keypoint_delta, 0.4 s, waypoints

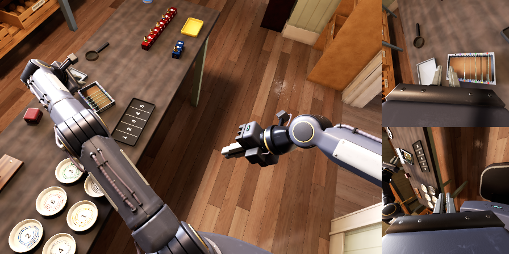R 142 602 287, -60 79 13, 71 60 -37, 5. L -368 755 640, 18 79 59, 62 37 -69, 15. Camera 833, 6 86 52, 100 -7 0

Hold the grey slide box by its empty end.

R500500500497498502503503499 L497551505496498504497497503
